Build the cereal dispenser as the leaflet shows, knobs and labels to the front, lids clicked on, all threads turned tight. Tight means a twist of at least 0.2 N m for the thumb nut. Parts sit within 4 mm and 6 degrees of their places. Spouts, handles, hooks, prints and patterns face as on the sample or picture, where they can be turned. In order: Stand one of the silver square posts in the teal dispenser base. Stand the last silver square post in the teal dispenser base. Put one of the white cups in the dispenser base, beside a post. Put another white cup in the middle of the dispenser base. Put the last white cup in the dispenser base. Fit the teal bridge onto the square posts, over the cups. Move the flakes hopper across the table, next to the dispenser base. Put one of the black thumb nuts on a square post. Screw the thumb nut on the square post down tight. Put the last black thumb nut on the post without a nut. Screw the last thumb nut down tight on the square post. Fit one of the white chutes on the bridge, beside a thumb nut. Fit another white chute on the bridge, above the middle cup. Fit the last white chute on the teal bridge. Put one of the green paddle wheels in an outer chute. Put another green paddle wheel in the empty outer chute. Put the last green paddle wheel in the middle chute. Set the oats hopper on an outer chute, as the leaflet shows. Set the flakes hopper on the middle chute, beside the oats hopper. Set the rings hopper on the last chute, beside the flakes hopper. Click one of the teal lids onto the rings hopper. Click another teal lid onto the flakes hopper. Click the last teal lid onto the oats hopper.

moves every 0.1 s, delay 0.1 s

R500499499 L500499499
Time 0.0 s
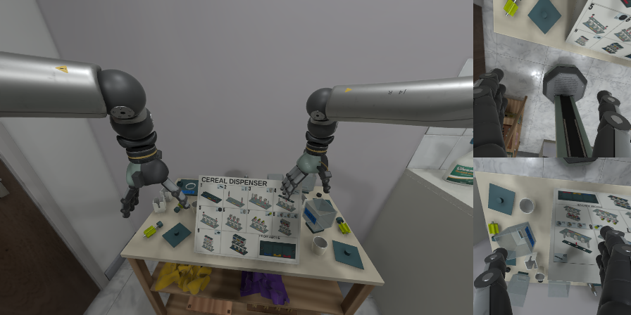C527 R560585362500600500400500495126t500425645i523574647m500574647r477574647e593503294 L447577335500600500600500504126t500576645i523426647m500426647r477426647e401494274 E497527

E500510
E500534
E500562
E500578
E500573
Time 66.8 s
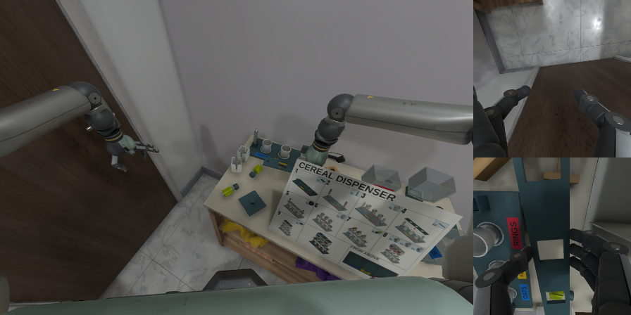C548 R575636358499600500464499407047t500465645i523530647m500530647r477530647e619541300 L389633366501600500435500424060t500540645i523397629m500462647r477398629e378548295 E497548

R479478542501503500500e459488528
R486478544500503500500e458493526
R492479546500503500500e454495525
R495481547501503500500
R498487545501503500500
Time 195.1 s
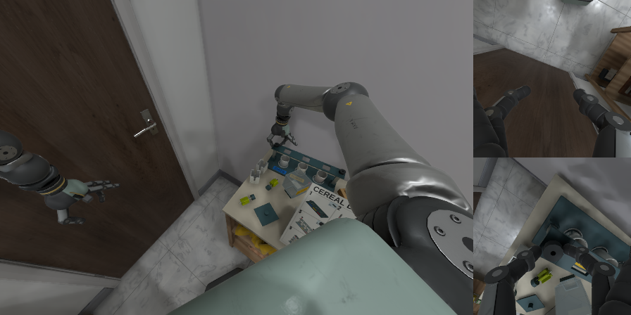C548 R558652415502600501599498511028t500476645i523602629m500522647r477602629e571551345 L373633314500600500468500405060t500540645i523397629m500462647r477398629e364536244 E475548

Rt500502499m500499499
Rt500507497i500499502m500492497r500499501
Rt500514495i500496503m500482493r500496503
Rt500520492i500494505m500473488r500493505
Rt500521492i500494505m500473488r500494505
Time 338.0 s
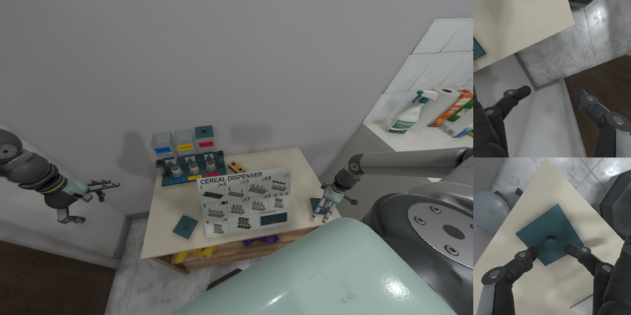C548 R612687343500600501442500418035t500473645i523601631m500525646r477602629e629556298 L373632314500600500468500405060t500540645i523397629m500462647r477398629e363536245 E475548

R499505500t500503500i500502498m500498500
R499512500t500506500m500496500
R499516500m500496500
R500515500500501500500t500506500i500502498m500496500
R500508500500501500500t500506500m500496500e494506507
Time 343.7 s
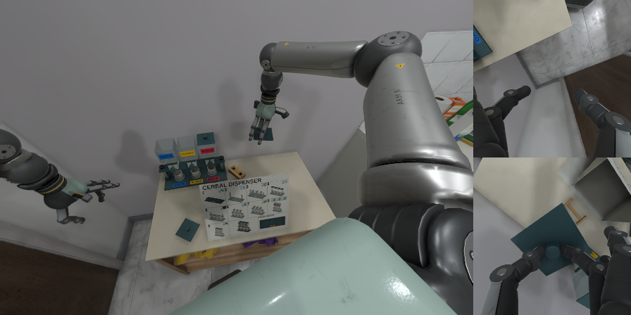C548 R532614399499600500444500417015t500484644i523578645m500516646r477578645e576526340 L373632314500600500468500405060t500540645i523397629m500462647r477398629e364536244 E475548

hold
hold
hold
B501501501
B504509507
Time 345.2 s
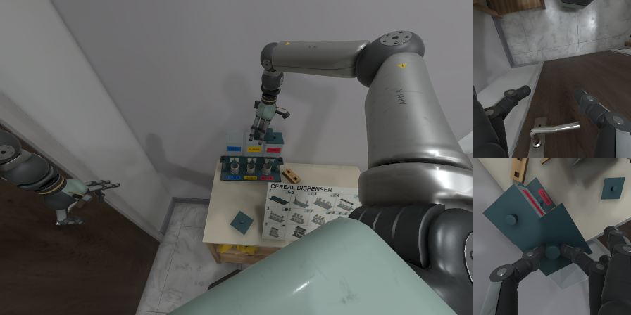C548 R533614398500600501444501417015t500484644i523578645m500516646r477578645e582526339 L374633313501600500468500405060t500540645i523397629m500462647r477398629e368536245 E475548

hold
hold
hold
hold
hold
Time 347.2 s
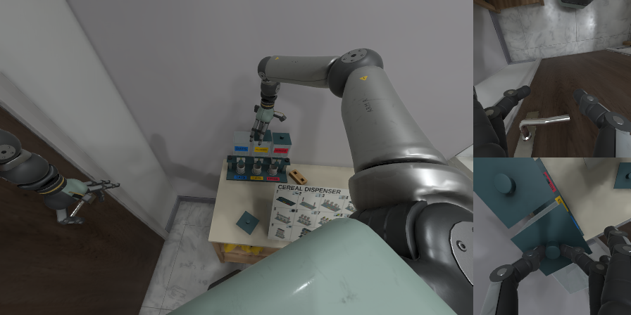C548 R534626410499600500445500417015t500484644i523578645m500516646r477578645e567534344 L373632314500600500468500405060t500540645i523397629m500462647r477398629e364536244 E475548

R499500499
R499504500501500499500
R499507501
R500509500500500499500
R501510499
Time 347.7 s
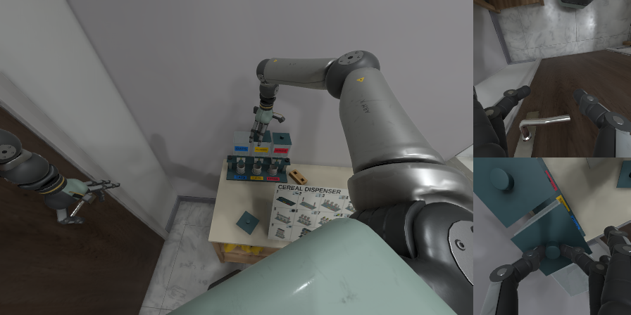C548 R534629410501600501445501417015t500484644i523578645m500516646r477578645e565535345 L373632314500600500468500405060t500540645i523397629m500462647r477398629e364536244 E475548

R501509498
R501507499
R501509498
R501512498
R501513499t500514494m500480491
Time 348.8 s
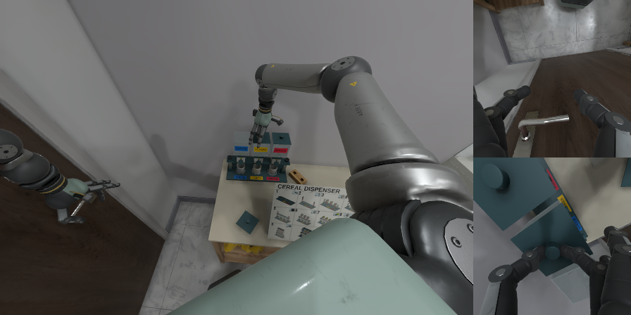C548 R534631412501600502445502417015t500484643i523578645m500516645r477578645e564537347 L373632315500600500468500405060t500540645i523397629m500462647r477398629e364536246 E475548

R501498497
R501498497
hold
hold
hold
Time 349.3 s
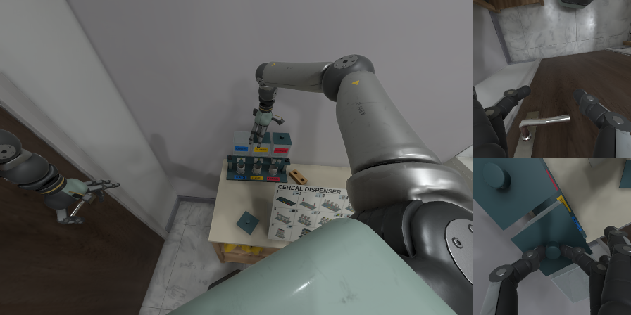C548 R534631410501600501445501417015t500484644i523578645m500517645r477578645e565537345 L373632314500600500468500405060t500540645i523397629m500462647r477398629e364536244 E475548

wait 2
Rt500507498m500489497
Rt500499500m500499500
Rm500501500
hold
Rt500500499m500501499
Rt500499500
Rt500497500m500502500
Rt500497500m500502500
Rt500498500
Rt500497500i500511494r500511494
R501495498t500497501i500515491m500501501r500514492
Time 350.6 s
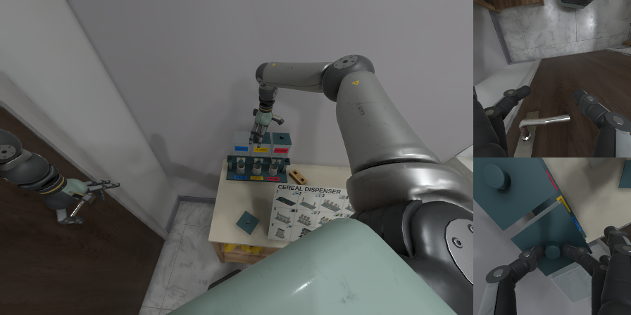C548 R534631410501600501445501417023t500479644i523578645m500521645r477578645e565537345 L373632314500600500468500405060t500540645i523397629m500462647r477398629e364536244 E475548

R501489498i500516491m500501501r500514492
R500479495t500498501i500515490m500501501r500512492
R498470490t500498500i500510492r500510493
R496478478500501500500t500496500i500506495m500504500r500509493e512484494
R493500463t500496500i500504496
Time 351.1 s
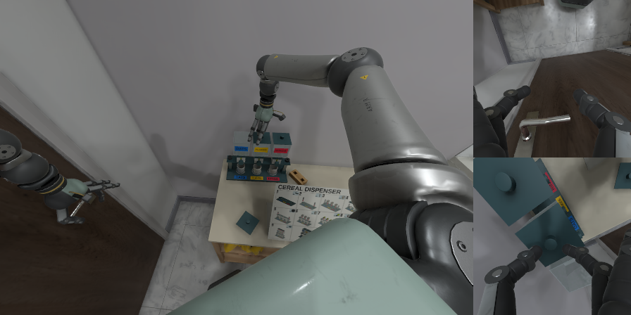C548 R533623409501600501445501417028t500477645i523599633m500522646r477596634e567532343 L373632314500600500468500405060t500540645i523397629m500462647r477398629e364536244 E475548

R491519455500501500500m500503500
R491526454500501501500
R491529454i500503498r500501499
R490529456
R490530456499501500500i500504497
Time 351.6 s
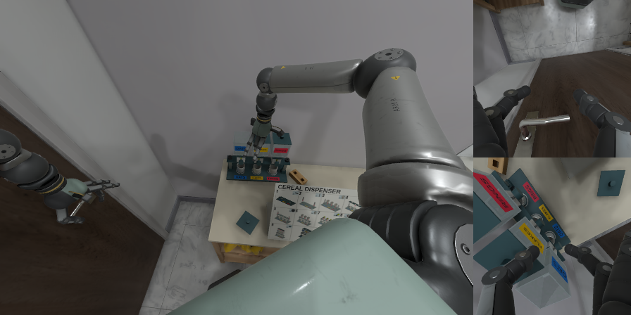C548 R528631387501600501443501418035t500473645i523600632m500525646r477602630e581533340 L373632314500600500468500405060t500540645i523397629m500462647r477398629e364536244 E475548

R491529455i500502498e503512501
R491529456500501501500e502511501
R491530455500501501500
R492530457i500502498
R492532457
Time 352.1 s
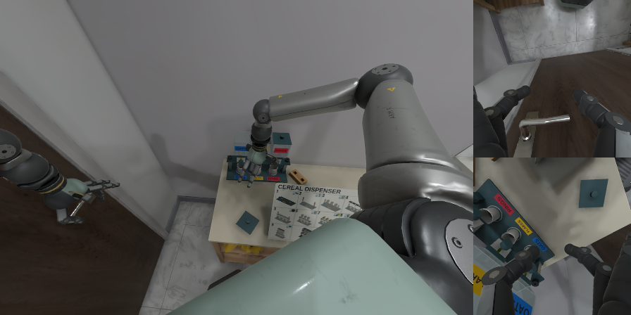C548 R523648364500600501442501419035t500473645i523601631m500525646r477602629e584540340 L373632314500600500468500405060t500540645i523397629m500462647r477398629e364536244 E475548

R491534459500501500500
R492535461
R493536462500501501500
R493538464
R494541466500501501500e486534502
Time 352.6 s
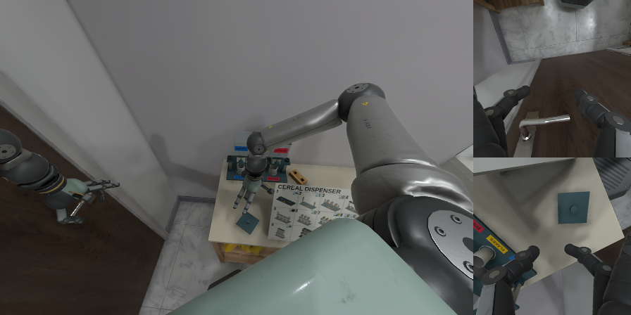C548 R518667343501600501441501419035t500473645i523601631m500525646r477602629e579552343 L373632314500600500468500405060t500540645i523397629m500462647r477398629e364536244 E475548

R495544470e485537500
R496544477500501500500e485536498
R497545482e484533497
R498538489e488525497
R500527494
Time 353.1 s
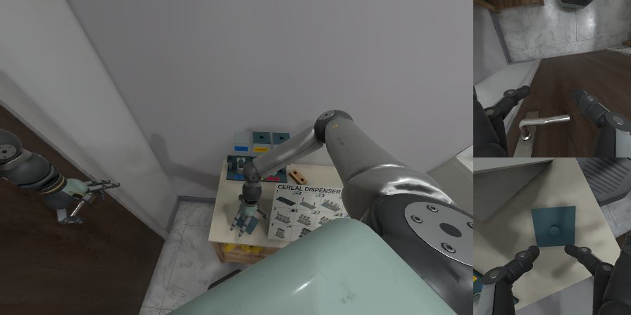C548 R515691329501600501439501420035t500473645i523601631m500525646r477602629e570571343 L373632314500600500468500405060t500540645i523397629m500462647r477398629e364536244 E475548

R500514498500501501500
R501504499
hold
hold
hold
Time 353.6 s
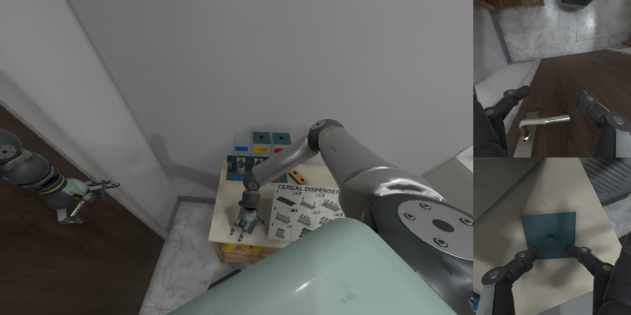C548 R514699327500600501439500421035t500473645i523601631m500525646r477602629e569576342 L373632314500600500468500405060t500540645i523397629m500462647r477398629e364536244 E475548

hold
hold
R500500500
hold
R500499500
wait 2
R501507499t500502500i500502498m500499500
R502514499t500505500m500496500
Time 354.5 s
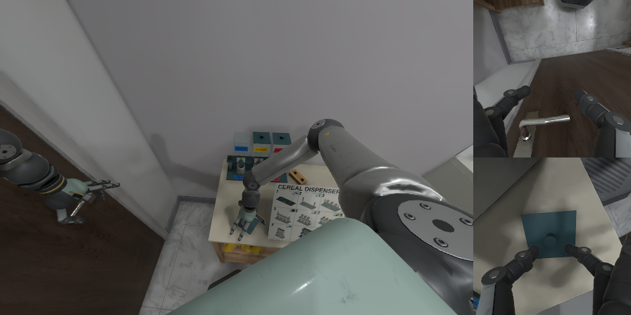C548 R514699327500600501439500421035t500473645i523601631m500525646r477602629e569576342 L373632314500600500468500405060t500540645i523397629m500462647r477398629e364536244 E475548

R502517499e498513496
R501516500t500505500m500496500e501516494
R501510499t500505500m500496500e502512495
Rt500505500m500496500e501505498
Rt500505500m500496500
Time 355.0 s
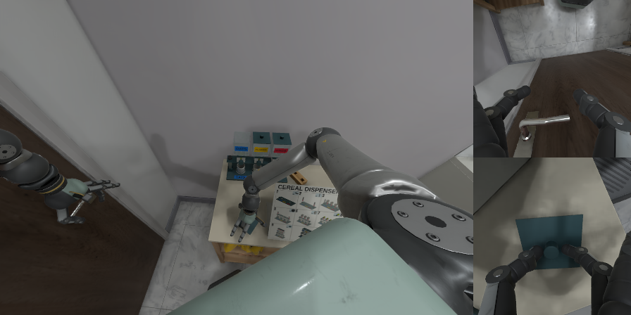C548 R514706328500600501439501421023t500479645i523600632m500520646r477602629e569582340 L373632314500600500468500405060t500540645i523397629m500462647r477398629e364536244 E475548

Rt500505500m500496500
R501501498t500506499m500496500
Rm500501500
Rt500506500m500501500
Rt500504498i500502498m500494498r500499501
Rt500509497i500499500m500485495r500496504
Rt500514494i500496503m500477490r500494505
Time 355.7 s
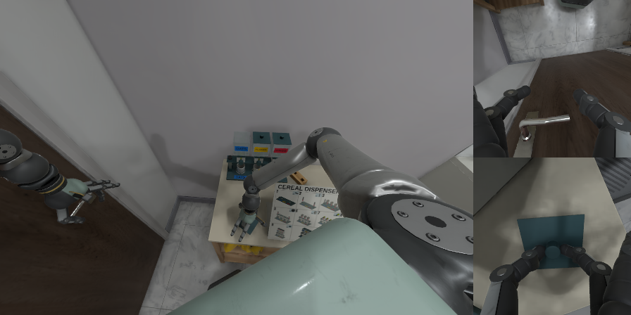C548 R515706328500600501439501421017t500482645i523599633m500517646r477602630e569582340 L373632314500600500468500405060t500540645i523397629m500462647r477398629e364536244 E475548

Rt500515494i500494504m500477490r500494505
Ri500495503r500494505
Ri500497502r500494505
R501499498r500493505
R501493498
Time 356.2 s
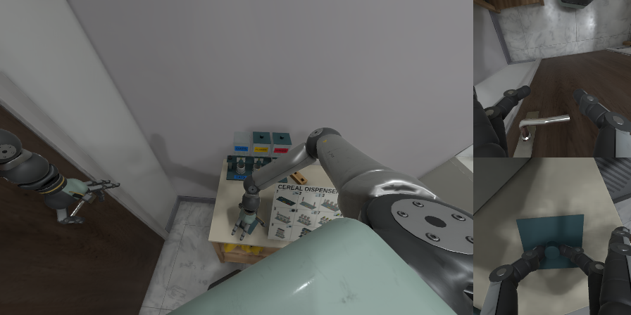C548 R515706328500600501439501421015t500483645i523587641m500515646r477594637e569582340 L373632314500600500468500405060t500540645i523397629m500462647r477398629e364536244 E475548

R500483499t500512495i500502499m500482492
R500468502500498500500t500508497m500489496r500495503
R500456505500495500500t500506498m500491497r500495503
R499450512500494500500t500507498m500489497r500495503
R499450519500494500500t500509497m500486495e507466506
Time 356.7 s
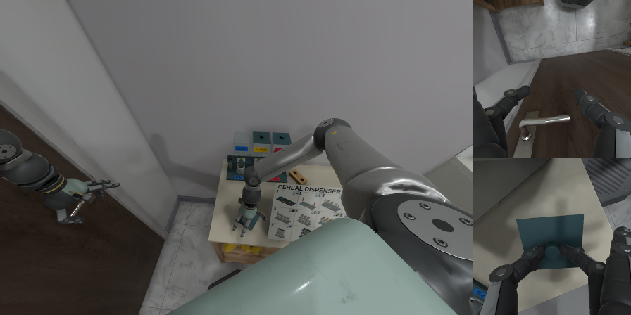C548 R514691329500600501443500418016t500483645i523588640m500516646r477586642e573575341 L373632314500600500468500405060t500540645i523397629m500462647r477398629e364536244 E475548

R498451526500494500500t500510496m500484493r500498501
R497453529499494499500t500512495m500482492
R497455532499494499500t500513495m500480492r500498501
R497456534500494500500t500515494m500479491
R497459535500495500500
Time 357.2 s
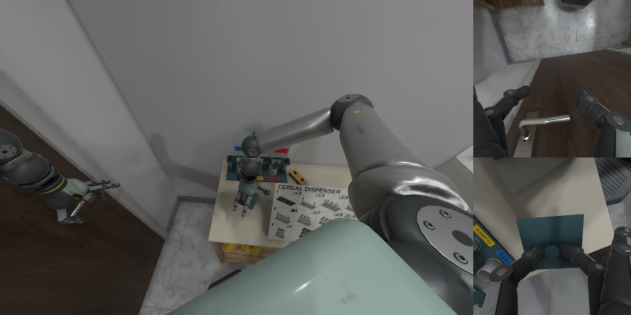C548 R513665345500600500452500412015t500483645i523589640m500515646r477583643e577558343 L373632314500600500468500405060t500540645i523397629m500462647r477398629e364536244 E475548

R497459537500495500500r500499500e497474501
R497460538500494500500
R496461539501494499500r500498500
R496461539501494499500r500497501
R496462539500494500500e484471501
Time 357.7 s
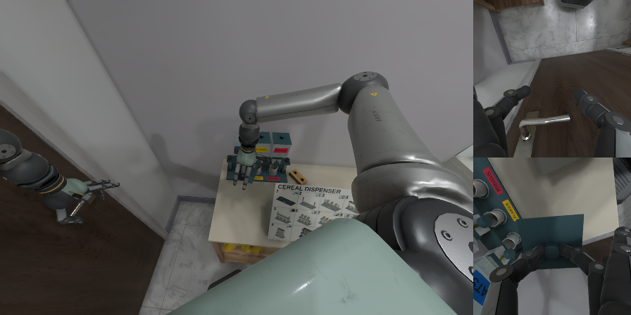C548 R511643366500600501462501407015t500483645i523589640m500515646r477580644e577545343 L373632314500600500468500405060t500540645i523397629m500462647r477398629e364536244 E475548

R497464540500495500500e480471501
R497463542501494500500e478477501
R497466542500494500500
R496467544500493500500t500510496m500485494r500498501
R496472546501492499500t500506498m500491497
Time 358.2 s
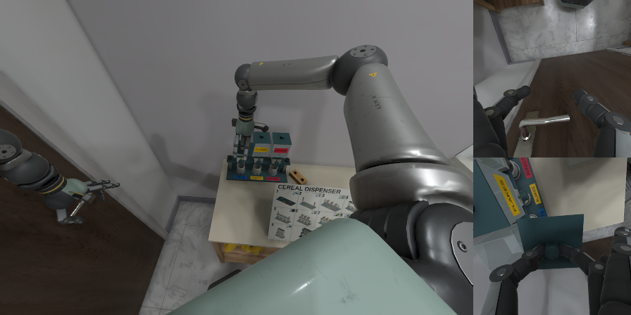C548 R510624388499600500473500404015t500483645i523589640m500515646r477579645e568532344 L373632314500600500468500405060t500540645i523397629m500462647r477398629e364536244 E475548

R497479547501491499500t500507497m500489496
R497498543501490500500t500509497m500487495
R498516535501491500500t500510496m500484493
R500522520501493500500t500512496m500482493
R501518507501496500500t500513495m500480492
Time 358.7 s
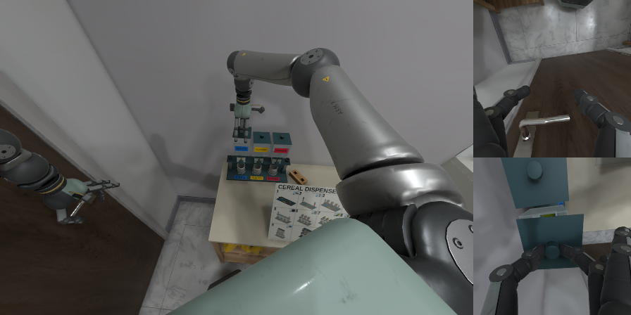C548 R508622411500600500489500401015t500483645i523589640m500516646r477577645e546534345 L373632314500600500468500405060t500540645i523397629m500462647r477398629e364536244 E475548

R503509500t500512496m500483493
Rt500507497m500489496
Rt500506498m500490497
hold
hold
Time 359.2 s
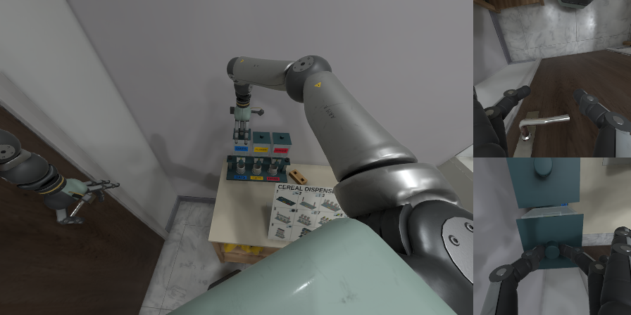C548 R508626412499600501491501400016t500482645i523589640m500516646r477577645e543537346 L373632314500600500468500405060t500540645i523397629m500462647r477398629e364536244 E475548

Rm500490496
R501500497
R502500496
hold
hold
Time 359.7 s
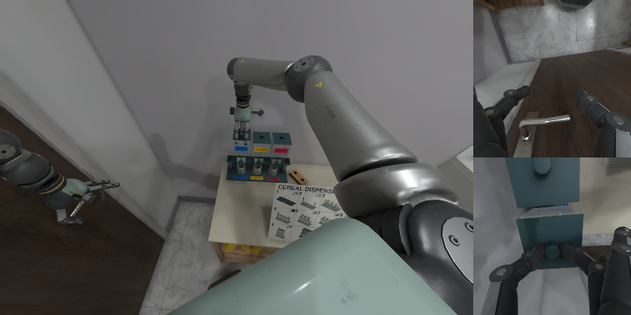C548 R508626411500600501491500400016t500482645i523589640m500516646r477577645e543537346 L373632314500600500468500405060t500540645i523397629m500462647r477398629e364536244 E475548

R501499498
hold
R501502499
R500506500500500499500
R500509499
R501510499
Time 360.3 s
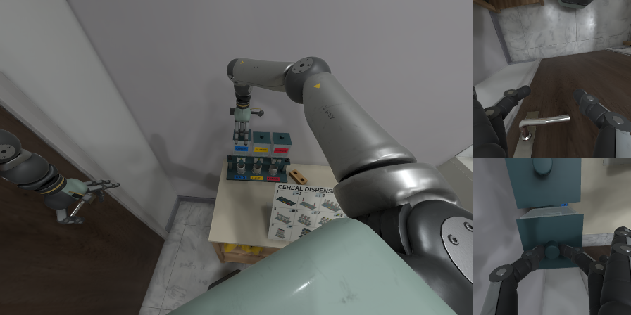C548 R508627412500600500491500400016t500482645i523589640m500516646r477577645e542538346 L373632314500600500468500405060t500540645i523397629m500462647r477398629e364536244 E475548

R502510499
R502509498
R501509497t500507498m500489496
R501513497t500509497m500486495r500501500
R502515497t500510496m500484494
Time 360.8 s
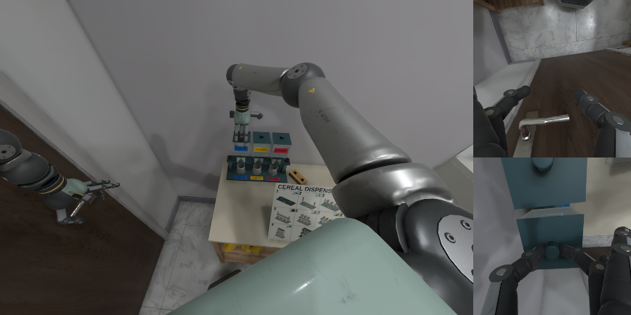C548 R508631413500600501491501400016t500483645i523589640m500516646r477577645e541541347 L373632314500600500468500405060t500540645i523397629m500462647r477398629e364536244 E475548

R502517498t500512495m500482493
R502518498t500513495m500480492
Rt500515495m500479492 L501500502
R502514497
R502508497
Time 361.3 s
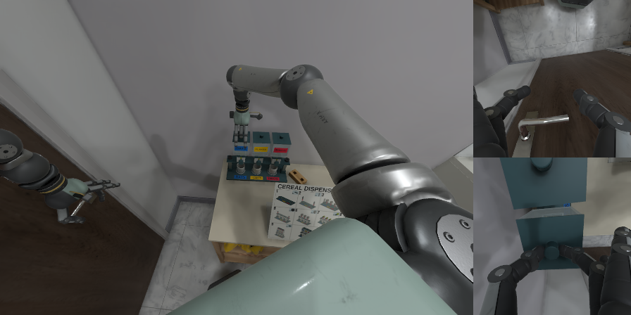C548 R507631414500600502491502400015t500482644i523589640m500515645r477578645e540542348 L373632315500600500468500405060t500540645i523397629m500462647r477398629e364536246 E475548

R502503497
R502500497
R502499496
R502499496
hold
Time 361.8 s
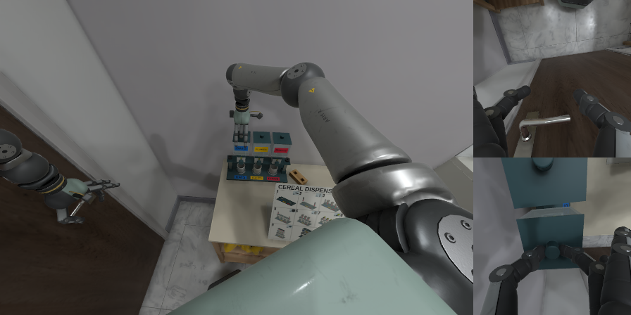C548 R508631412501600501491501400015t500483644i523589640m500516646r477578645e541540346 L373632314500600500468500405060t500540645i523397629m500462647r477398629e364536244 E475548

Rt500510497m500484494r500499500
Rt500506498m500490496
hold
Rt500505498m500492497
Rt500502499m500497499
Rt500499500m500499500
Rm500501500
Rt500499500
Rt500499500m500501500
Rt500497500m500503500
Rt500494500i500505497m500506500r500509496
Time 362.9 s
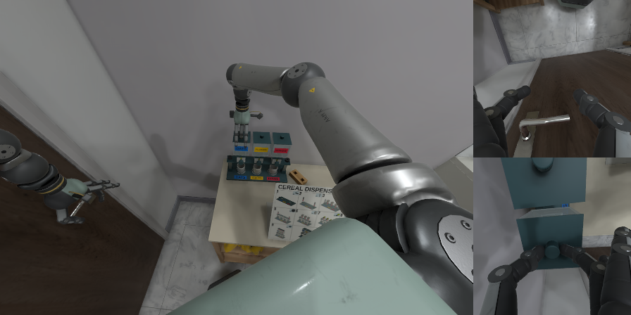C548 R508631412501600500491501400019t500481645i523589640m500518646r477577645e541540346 L373632314500600500468500405060t500540645i523397629m500462647r477398629e364536244 E475548

Rt500493500i500509493m500506500r500514492
Rt500493500r500517490
R502499498i500506495m500503500r500513491
R501494498i500505496r500511492
R501487497t500501500i500509492m500498500r500509493
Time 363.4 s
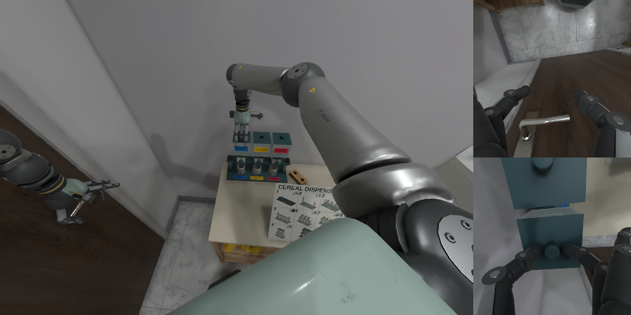C548 R508631412501600500491500400032t500473645i523593637m500524646r477595635e541540346 L373632314500600500468500405060t500540645i523397629m500462647r477398629e364536244 E475548

R500477495t500508498i500507494m500489497r500503498
R500469491t500511498i500504497m500485496r500497502
R496468478t500503499i500504497m500496498r500497503
R492472465t500487501m500516502r500501499e522474496
R490475460500499500500t500476501i500504496m500529503r500505496e521473494
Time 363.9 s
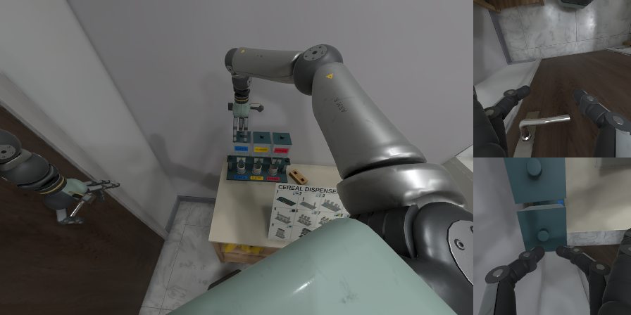C548 R506617406500600501491501400017t500480643i523598633m500514643r477598633e546532345 L373632313500600500468500405060t500540645i523397629m500462647r477398629e364536244 E475548

R489478459t500478501i500504496m500526502e516476493
R489481462e511480493
R490483466499500501500i500502498e507480492
R493487475m500502500
R498492484
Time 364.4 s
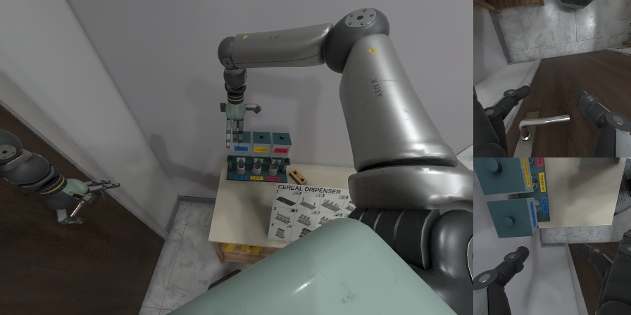C548 R500607387500600501492501400068t500457645i523598633m500543646r477603629e557518341 L373632314500600500468500405060t500540645i523397629m500462647r477398629e364536244 E475548

R500496493
Ri500503498
R501499499
Ri500504497
Ri500504496
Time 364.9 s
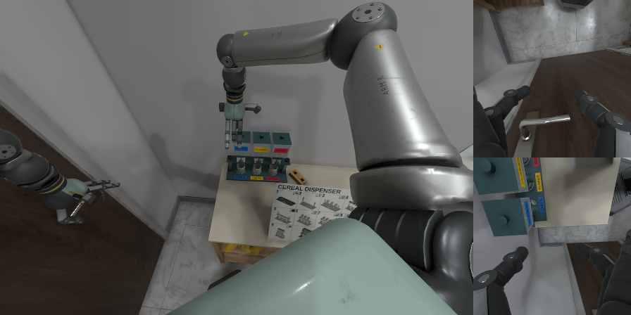C548 R499605384500600501492501400069t500456645i523599632m500543646r477603629e558516340 L373632314500600500468500405060t500540645i523397629m500462647r477398629e364536244 E475548

hold
Ri500503497
Ri500503498
hold
Ri500503497
hold
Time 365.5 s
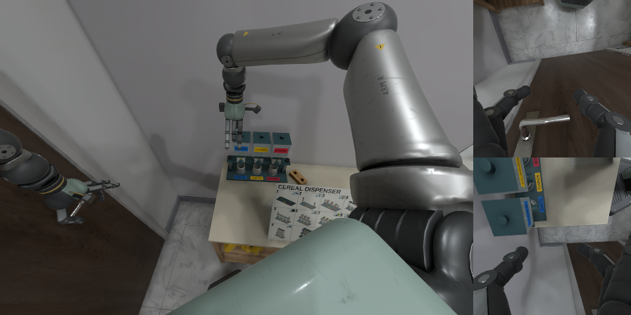C548 R499605384500600501492501400069t500456645i523601631m500543646r477603629e558516340 L373632314500600500468500405060t500540645i523397629m500462647r477398629e364536244 E475548

Ri500501499
hold
hold
hold
hold
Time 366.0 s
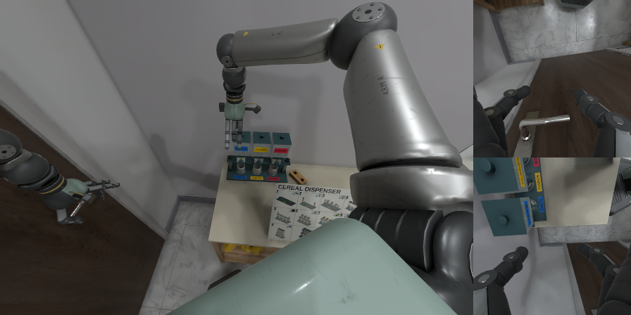C548 R499605384500600501492501400069t500456645i523603629m500543646r477603629e558516340 L373632314500600500468500405060t500540645i523397629m500462647r477398629e364536244 E475548

hold
hold
hold
hold
hold
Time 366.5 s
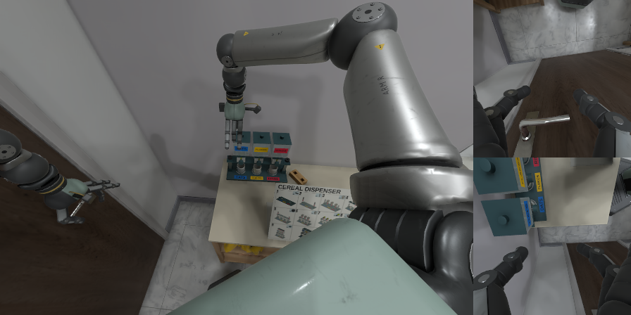C548 R499605384500600501492500400069t500456645i523603629m500543646r477603629e558516340 L373632314500600500468500405060t500540645i523397629m500462647r477398629e364536244 E475548

done
